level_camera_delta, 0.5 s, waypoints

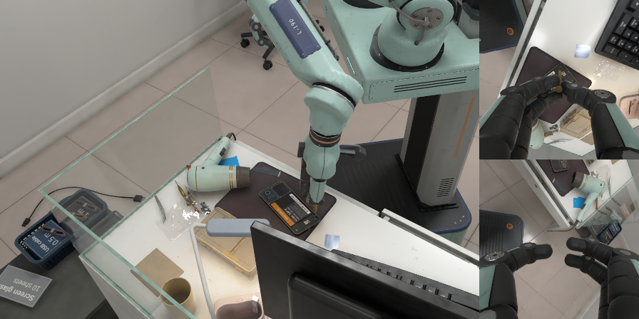R 19 661 1060, -28 91 -31, -94 -33 -11, 20, tips 0 -22 158, 15 20 160, -15 20 160. L 72 784 655, -13 99 5, -7 4 -100, 0, tips 0 11 177, 15 -7 173, -15 -4 174. Camera 886, -8 71 70, 99 11 0

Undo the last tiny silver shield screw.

R500500500500500500501t500500500i500500499m500500500 L500492497500463500500t500487494i500516492m500500501
